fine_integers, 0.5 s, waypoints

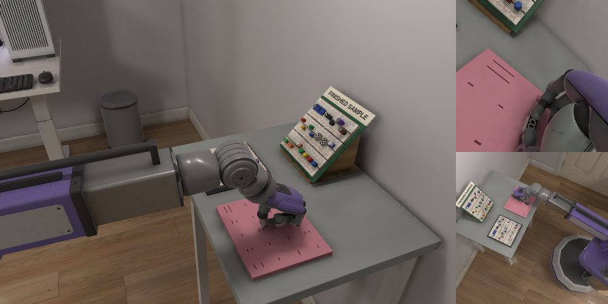R 741 166 813, 0 0 -100, 96 29 0, 0, tips 18 33 104, 19 60 104, 6 34 81, -8 30 73, -17 31 64. Camera 597 -387 1379, 5 83 -56, 100 -7 -1
74132,16588,81289,-18700,-25208,17,0,1757,3289,10427,1898,6040,10375,639,3351,8051,-836,2987,7290,-1722,3073,6409

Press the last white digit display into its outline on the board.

74179,16649,81959,-18698,-25207,31,0,1754,3559,10236,1954,5654,10194,641,3231,7527,-832,2859,6774,-1605,3082,6025
